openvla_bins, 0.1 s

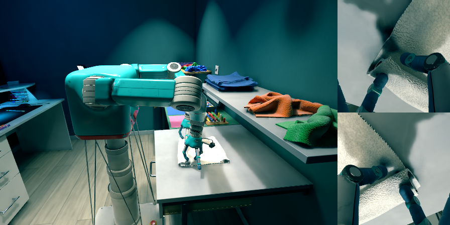R 114 228 880, -11 94 32, -97 -2 -26, 26, tips 0 -20 123, 95 0 109, 0 20 123, -94 0 110. L 108 156 1087, -10 94 32, 99 14 -10, 27, tips 0 20 123, 96 0 109, 0 -20 123, -95 0 109. Base. Camera 1298, -3 -94 -33

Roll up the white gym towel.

129 127 127 130 132 116 52 128 128 128 128 128 128 128 128 128 128 128 128 130 127 127 127 132 116 51 128 128 128 128 128 128 128 128 128 128 128 128 128 128 128
